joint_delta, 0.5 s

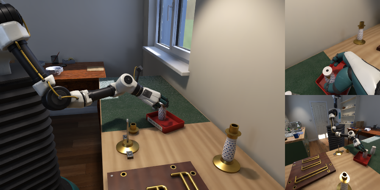R joints 13 23 78 -19 -48 111, 564 -487 111, 72 6 -70, 11 -99 3, 61, tips 14 9 124, 24 85 125, 6 84 125, -10 41 66, -21 39 60. Torso joints 413. Base. Camera -187 -1067 526, 68 64 -37, 69 -72 2

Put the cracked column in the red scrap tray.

R560354426285474626501t500500500i500501500m500501500r500500500l500500500 B500500500
